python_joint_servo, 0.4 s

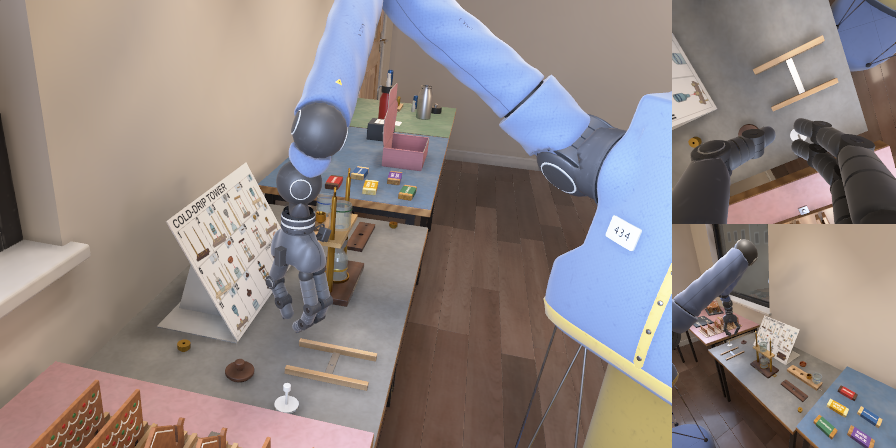R joints -40 143 27 122 -50 19 49, 650 -324 156, -1 -1 -100, -35 94 0, 22, tips 0 -23 177, 15 22 178, -15 21 178. Torso joints 554. Base. Camera 1035 494 744, -45 -80 -40, -88 47 6
arm.servo_j([-0.705, 2.488, 0.479, 2.123, -0.864, 0.335, 0.858])
arm.gripper.move(0.022)
arm.move_thumb(0.000, -0.023, 0.177)
arm.move_index(0.015, 0.022, 0.178)
arm.move_middle(-0.015, 0.021, 0.178)
torso.move(0.554)
base.move(0.000, 0.000, 0.000)

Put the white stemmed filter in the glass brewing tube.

arm.servo_j([-0.918, 2.518, 0.655, 2.022, -0.919, 0.269, 0.924])
